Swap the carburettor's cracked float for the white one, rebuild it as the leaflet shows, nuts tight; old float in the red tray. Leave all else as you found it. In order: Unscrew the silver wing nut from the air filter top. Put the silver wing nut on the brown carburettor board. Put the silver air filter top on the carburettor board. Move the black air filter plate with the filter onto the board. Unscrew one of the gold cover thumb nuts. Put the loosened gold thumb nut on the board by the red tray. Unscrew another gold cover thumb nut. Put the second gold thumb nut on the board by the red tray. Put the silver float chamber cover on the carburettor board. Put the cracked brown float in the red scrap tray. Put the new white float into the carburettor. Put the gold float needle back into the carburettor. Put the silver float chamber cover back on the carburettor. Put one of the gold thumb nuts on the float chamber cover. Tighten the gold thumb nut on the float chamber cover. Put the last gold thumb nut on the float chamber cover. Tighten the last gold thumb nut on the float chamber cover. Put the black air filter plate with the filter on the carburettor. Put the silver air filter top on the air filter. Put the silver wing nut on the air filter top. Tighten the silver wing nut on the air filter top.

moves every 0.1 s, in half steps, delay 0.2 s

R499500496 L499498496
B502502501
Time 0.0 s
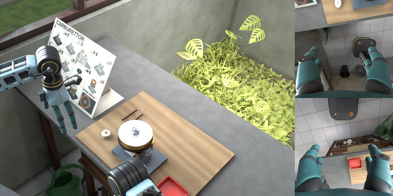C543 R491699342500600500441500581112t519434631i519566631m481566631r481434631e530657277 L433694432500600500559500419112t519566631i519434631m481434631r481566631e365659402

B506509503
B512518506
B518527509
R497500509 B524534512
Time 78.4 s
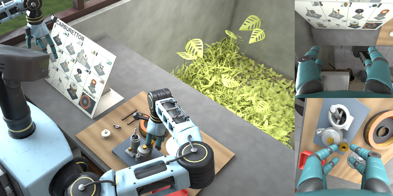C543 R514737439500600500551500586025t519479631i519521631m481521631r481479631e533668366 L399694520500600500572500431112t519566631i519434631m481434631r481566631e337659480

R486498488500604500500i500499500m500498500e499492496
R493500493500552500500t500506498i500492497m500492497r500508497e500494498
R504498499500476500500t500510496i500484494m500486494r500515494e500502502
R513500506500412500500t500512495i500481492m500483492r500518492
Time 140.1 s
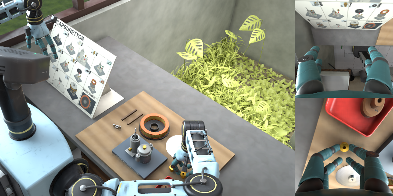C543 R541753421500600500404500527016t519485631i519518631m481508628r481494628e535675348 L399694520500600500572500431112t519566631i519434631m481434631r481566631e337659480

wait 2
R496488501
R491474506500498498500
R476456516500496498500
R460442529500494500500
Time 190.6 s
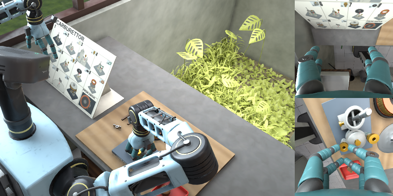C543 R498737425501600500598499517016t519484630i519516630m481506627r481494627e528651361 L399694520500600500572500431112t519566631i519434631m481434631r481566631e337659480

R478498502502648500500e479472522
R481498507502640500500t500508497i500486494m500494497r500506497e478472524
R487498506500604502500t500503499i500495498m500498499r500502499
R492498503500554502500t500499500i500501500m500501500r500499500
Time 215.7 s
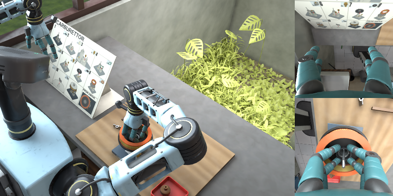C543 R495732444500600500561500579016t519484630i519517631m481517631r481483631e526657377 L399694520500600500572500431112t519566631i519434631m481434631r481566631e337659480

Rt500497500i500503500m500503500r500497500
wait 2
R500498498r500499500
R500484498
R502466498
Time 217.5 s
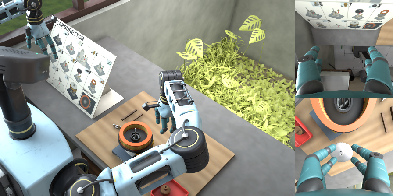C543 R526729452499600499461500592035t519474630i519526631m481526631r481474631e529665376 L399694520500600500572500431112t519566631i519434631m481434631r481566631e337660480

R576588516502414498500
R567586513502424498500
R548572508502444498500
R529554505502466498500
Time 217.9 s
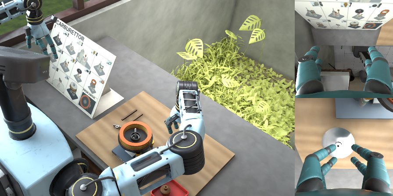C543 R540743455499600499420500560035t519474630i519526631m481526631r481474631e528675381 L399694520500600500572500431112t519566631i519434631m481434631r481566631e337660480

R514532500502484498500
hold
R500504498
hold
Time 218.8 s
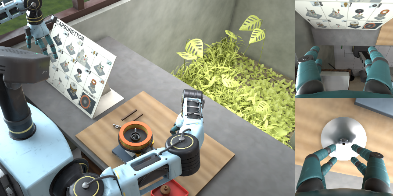C543 R544752456500600500412500547035t519474630i519526631m481526631r481474631e527680383 L399694520500600500572500431112t519566631i519434631m481434631r481566631e337660480

hold
R500506498
hold
Rt500505500i500495500m500495500r500505500
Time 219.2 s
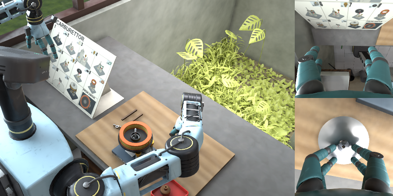C543 R544755456500600500412500547035t519474630i519526631m481526631r481474631e527682383 L399694520500600500572500431112t519566631i519434631m481434631r481566631e337660480

Rt500501501i500499500m500499500r500502500
Rt500503500i500493499m500493499r500507499
Rt500504500i500496500m500496500r500504500
Rr500504500
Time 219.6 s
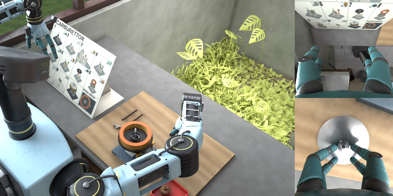C543 R544755456500600500412500547030t519477631i519523631m481523631r481477631e527682384 L399694520500600500572500431112t519566631i519434631m481434631r481566631e337660480

Rt500501501i500497501m500497501r500504501
Rt500498500i500501500m500496500r500504500
Rt500501500i500499500m500498500r500501500
Rt500505498i500493498m500495498r500505498
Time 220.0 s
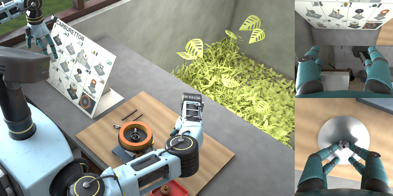C543 R544755456500600500412500547025t519478631i519520631m481518631r481482631e527682384 L399694520500600500572500431112t519566631i519434631m481434631r481566631e337660480

Rt500510497i500487496m500490496r500511496
Rt500512496i500483494m500486494r500514494
Rm500489496
Ri500483494
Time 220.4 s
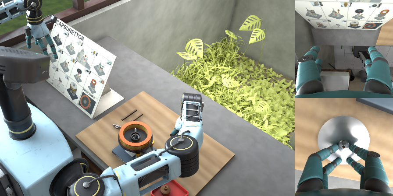C543 R544755456500600500412500547022t519481630i519519631m481507627r481493627e527682384 L399694520500600500572500431112t519566631i519434631m481434631r481566631e337660480

Rr500504499
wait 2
R499488496
R499472496
R495444497
R489418496e503458491
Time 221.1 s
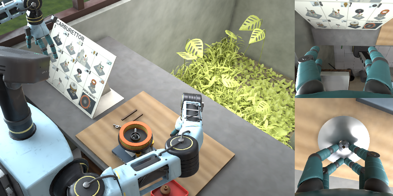C543 R544754456500600500412500548022t519481630i519519631m481507627r481494627e527681383 L399694520500600500572500431112t519566631i519434631m481434631r481566631e337660480

R479392493e503446483
R466380492e501440484
R447376489e499438482
R431384485
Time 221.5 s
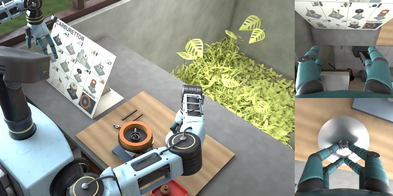C543 R542740456500600500412500548022t519481630i519519631m481507627r481494627e528672380 L399694520500600500572500431112t519566631i519434631m481434631r481566631e337660480

R412398482
R397412481
R383434477
R374454477e491466495
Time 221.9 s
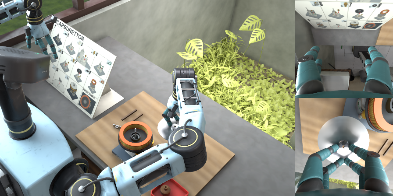C543 R527719453501600501412500548022t519481630i519519631m481507627r481494627e528663376 L399694520500600500572500431112t519566631i519434631m481434631r481566631e337660480

R370480475e489472504
R376500476
R403516480
R437524486
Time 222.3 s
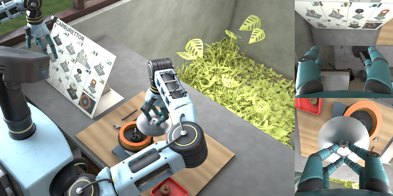C543 R505714450501600500412501547021t519481630i519519631m481507627r481494627e526658376 L399694520500600500572500431112t519566631i519434631m481434631r481566631e337659480

R468520491
R487512494
hold
hold
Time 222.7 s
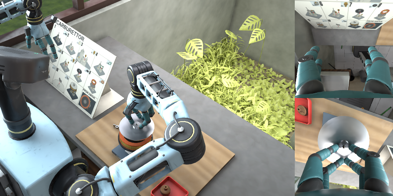C543 R497717448500600500412500548021t519481630i519519631m481507627r481494627e526658377 L399694520500600500572500431112t519566631i519434631m481434631r481566631e337659480

hold
R500508498498500502500
R502520498499500504500
R502530498499500504500
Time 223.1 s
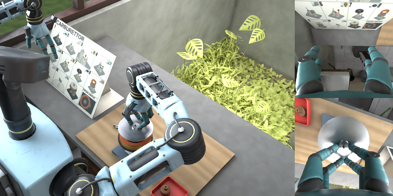C543 R497718448500600500412500547021t519481630i519519631m481507627r481494627e526659378 L399694520500600500572500431112t519566631i519434631m481434631r481566631e337659480

R501532496
R499528496
R499522496
hold
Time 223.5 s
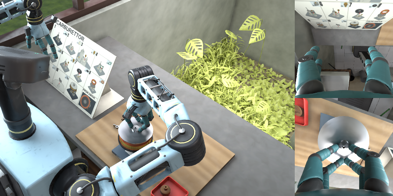C543 R497723448498600499412499547021t519481630i519519631m481507627r481494627e527661378 L399694520500600500572500431112t519566631i519434631m481434631r481566631e337659480

R500506498
hold
hold
hold
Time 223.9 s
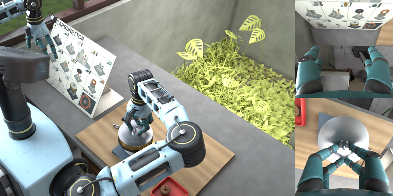C543 R497725448498600499412499548021t519481630i519519631m481507627r481494627e527662378 L399694520500600500572500431112t519566631i519434631m481434631r481566631e337659480

Rt500505499i500491497m500498499r500502499
Rt500501500i500501500m500499500r500499500
Rt500498500i500502500m500502500r500498500
Rt500496500i500504500m500504500r500496500
Rt500493500i500506500m500512502r500488502
Rt500493500i500506500m500514503r500486503
Rt500494500i500503500m500513503r500487503
Rt500495500m500509502r500491502
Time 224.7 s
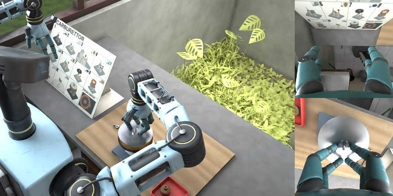C543 R497725448498600499412499547035t519474631i519525631m481516629r481484629e527662378 L399694520500600500572500431112t519566631i519434631m481434631r481566631e337659480

R499492496t500499500
R499478496t500503501m500503501r500495501
R493466505500484500500t500511501i500488500m500491501r500503501e491482508
R481458521500458500500t500512500r500510500
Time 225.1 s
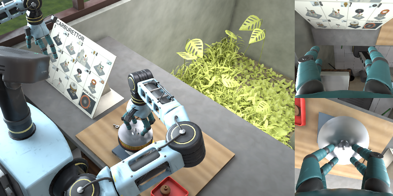C543 R497724448498600499412499547039t519471631i519526631m481524631r481476631e527662378 L399694520500600500572500431112t519566631i519434631m481434631r481566631e337659480

R468464540502426498500t500507500i500495500m500499500r500505500
R454478554502400498500t500505498i500494498m500493498r500509498
R448496562502384498500t500504500i500498500m500497500r500504500e459514570
R444512564502378500500t500504499i500494498m500493498r500505498e453518573
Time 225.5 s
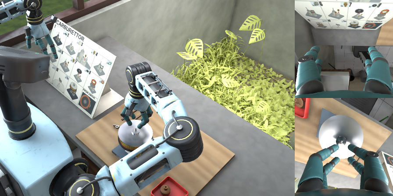C543 R492718454499600499401499512018t519482631i519517631m481518631r481482631e523660385 L399694520500600500572500431112t519566631i519434631m481434631r481566631e337659480

R444528564502376500500t500506498i500490497m500489497r500509497e451528571
R446546564502378500500t500501500i500498500m500498500r500502500e449536570
R450568561504384499500t500504499i500495498m500494498r500506498e452550563
R454590554504396501500t500498502i500505502m500506502r500496502e454554554
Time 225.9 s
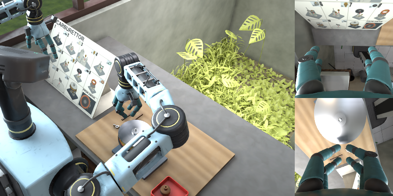C543 R484721465500600498413499450006t519487629i519510629m481510629r481489629e515665397 L399694520500600500572500431112t519566631i519434631m481434631r481566631e337659480

R463604543504418501500t500498501i500505502
R474612529504442501500r500495502
R485602517504464499500
R493582507504482499500
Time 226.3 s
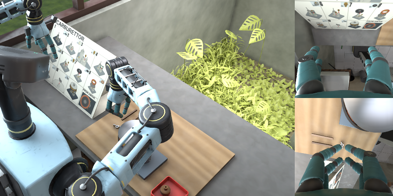C543 R476738475500600499460499409011t519486631i519513631m481514631r481487630e507675406 L399694520500600500572500431112t519566631i519434631m481434631r481566631e337659480

R498552500502492500500
R500526498502498500500
hold
hold
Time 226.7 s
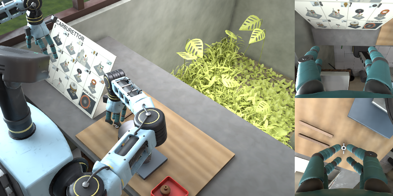C543 R475750476500600499468499405012t519486631i519514631m481515631r481486631e506681407 L399694520500600500572500431112t519566631i519434631m481434631r481566631e337659480

hold
R502510498502506500500
R504520497502512500500
R504528497
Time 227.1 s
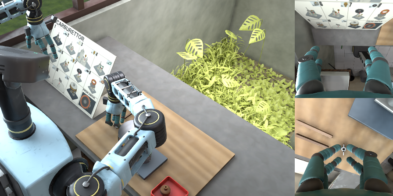C543 R475750476500600500467500406012t519486631i519514631m481515631r481486631e506681407 L399694520500600500572500431112t519566631i519434631m481434631r481566631e337659480

R501526496500506500500
R499518496
hold
hold
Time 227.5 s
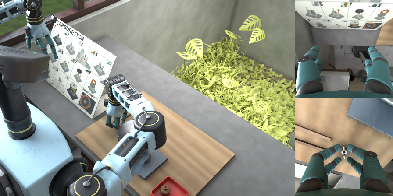C543 R475755476500600500463500407012t519486631i519514631m481515631r481486631e505683407 L399694520500600500572500431112t519566631i519434631m481434631r481566631e337659480

Rt500505500i500495500m500495500r500504500
hold
Rt500505500i500495500m500495500r500504500
Rt500505500i500495500m500495500r500504500
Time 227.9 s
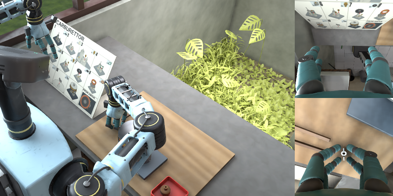C543 R475755476500600500462500407008t519488631i519512631m481513631r481487631e505684407 L399694520500600500572500431112t519566631i519434631m481434631r481566631e337659480

Rt500505500i500495500m500495500r500504500
Rt499500500i500499500m500495500r500504500
Rt500503498i500495497m500496498r500504498
Rt500509496i500485493m500487494r500513494
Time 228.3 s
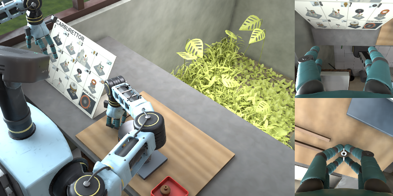C543 R475755476500600500462500407000t519492632i519509632m481508632r481491631e505684407 L399694520500600500572500431112t519566631i519434631m481434631r481566631e337659480

Rt500515493i500478488m500480488r500521489
Rt500516492i500476487m500478487r500522487
Rm500478487
hold
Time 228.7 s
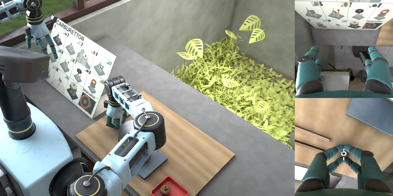C543 R475755476500600500462500407000t519493631i519507631m481506631r481492631e505684407 L399694520500600500572500431112t519566631i519434631m481434631r481566631e337659480

Rr500521488
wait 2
R500486498e498488500
R501470496e500478502
R503442493
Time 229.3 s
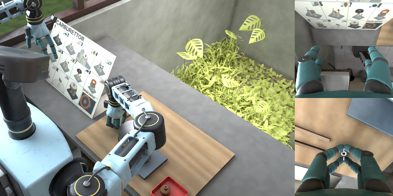C543 R475754476500600500462500407000t519494631i519507631m481506631r481493630e505683407 L399694520500600500572500431112t519566631i519434631m481434631r481566631e337659480

R504418487
R510392478
R519378466
R530376450e539438457
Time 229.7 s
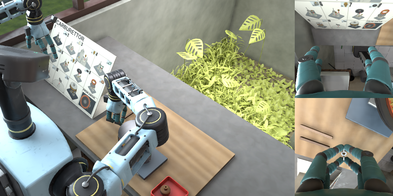C543 R476740474500600501462501407000t519494631i519507631m481506631r481493630e508676405 L399694520500600500572500431112t519566631i519434631m481434631r481566631e337659480

R538384435e545436444
R549400417
R555416404
R563444392
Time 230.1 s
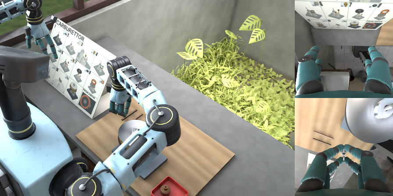C543 R482722465500600502462502407000t519494631i519507631m481506631r481493630e517665395 L399694520500600500572500431112t519566631i519434631m481434631r481566631e337659480

R563470392
R552498412e544504422
R534516439e527506447
R517518469
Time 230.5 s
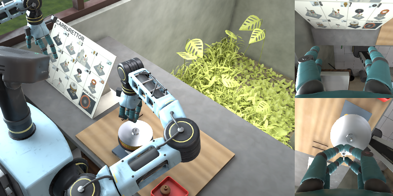C543 R492715448500600502462502407000t519494631i519507631m481506631r481493630e527663378 L399694520500600500572500431112t519566631i519434631m481434631r481566631e337659480

hold
hold
R501500496
hold
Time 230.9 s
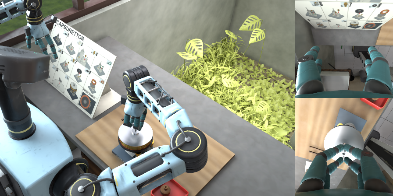C543 R495718444500600501462501407000t519494631i519507631m481506631r481493630e529664375 L399694520500600500572500431112t519566631i519434631m481434631r481566631e337659480

hold
hold
R500508498
R500518498
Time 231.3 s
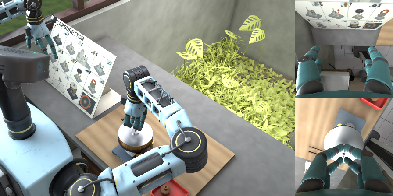C543 R495718444500600500462500407000t519494631i519507631m481506631r481493630e529664375 L399694520500600500572500431112t519566631i519434631m481434631r481566631e337659480

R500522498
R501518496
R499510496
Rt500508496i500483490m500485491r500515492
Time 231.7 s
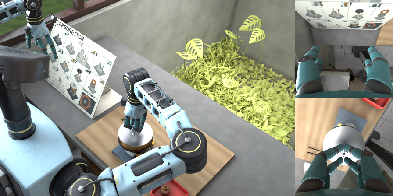C543 R494720444501600501462501407000t519497629i519505630m481504629r481496629e529665375 L398694520500600500572500431112t519566631i519434631m481434631r481566631e337659480

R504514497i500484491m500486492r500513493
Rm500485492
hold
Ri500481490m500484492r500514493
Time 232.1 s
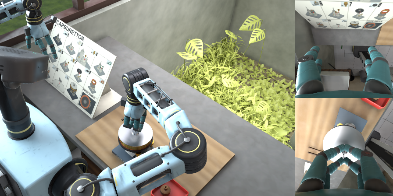C543 R494720444501600501462501407000t519497628i519507631m481504629r481496629e529665375 L398694520500600500572500431112t519566631i519434631m481434631r481566631e337659480

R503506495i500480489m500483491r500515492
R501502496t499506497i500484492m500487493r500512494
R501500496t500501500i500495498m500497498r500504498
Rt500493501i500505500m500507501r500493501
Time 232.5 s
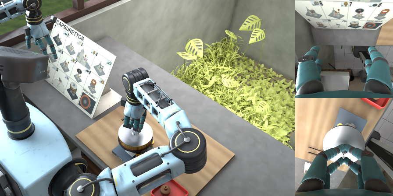C543 R494720444501600501463501407000t519497628i519507631m481504630r481495629e529665375 L398694520500600500572500431112t519566631i519434631m481434631r481566631e337659480

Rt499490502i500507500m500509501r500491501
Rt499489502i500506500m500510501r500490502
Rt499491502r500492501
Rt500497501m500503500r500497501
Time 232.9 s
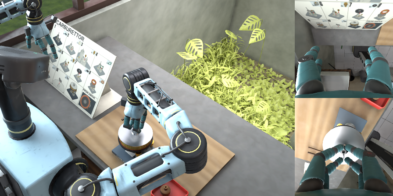C543 R495720444500600500462500407009t519488630i519513631m481512631r481488630e529665375 L399694520500600500572500431112t519566631i519434631m481434631r481566631e337659480

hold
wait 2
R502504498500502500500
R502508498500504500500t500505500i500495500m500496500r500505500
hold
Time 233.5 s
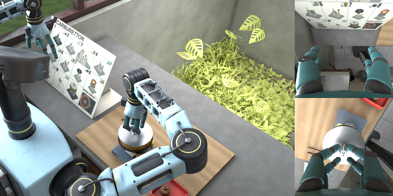C543 R495720444500600500462500407013t519485631i519515631m481515631r481485631e529665375 L399694520500600500572500431112t519566631i519434631m481434631r481566631e337659480

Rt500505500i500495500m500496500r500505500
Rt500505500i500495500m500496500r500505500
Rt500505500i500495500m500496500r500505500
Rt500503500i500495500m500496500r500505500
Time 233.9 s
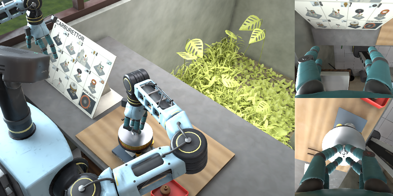C543 R495721444500600500461500408001t519491631i519509631m481510631r481491631e529666375 L399694520500600500572500431112t519566631i519434631m481434631r481566631e337659480

Rt500499500i500500499m500496501r500500499
Rt500504498i500494497m500496498r500506497
Rt500511495i500485493m500488494r500515493
Rt500516492i500478488m500481488r500523488
R500500498500508500500t500517491i500476486m500478487r500524486
R497498496500550500500
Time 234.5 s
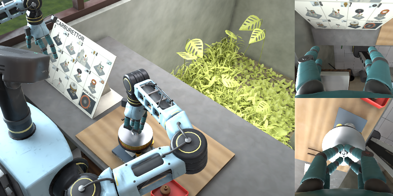C543 R495721444500600500461500408000t519493631i519508631m481507631r481493631e529666375 L399694520500600500572500431112t519566631i519434631m481434631r481566631e337659480

R497498496500596500500r500523487e496488501
R497498496502630500500
R497498496502644500500e496482499
R500498498500648500500
